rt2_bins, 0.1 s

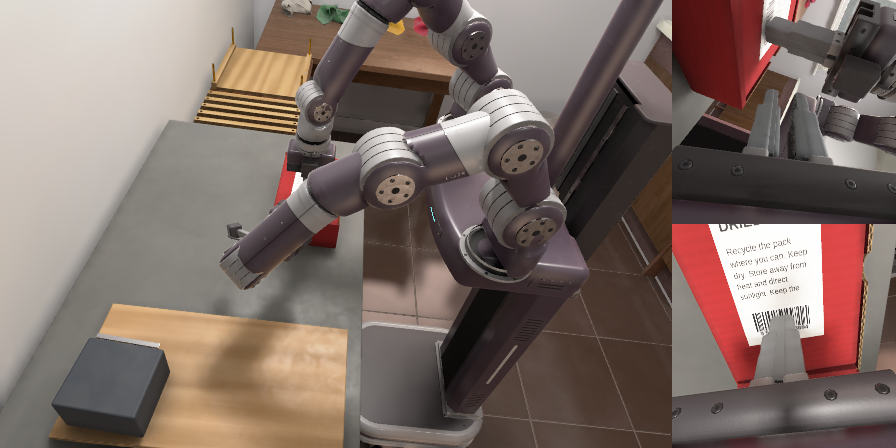R 403 -20 970, -1 -1 -100, -100 0 1, 0. L 393 79 1012, -39 -89 -25, -3 -26 97, 14. Base. Camera 378 731 1636, -4 -71 -71, -99 -5 11

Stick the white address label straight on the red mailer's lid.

0 128 128 127 128 128 128 254 128 128 128 128 128 128 217 128 128 128
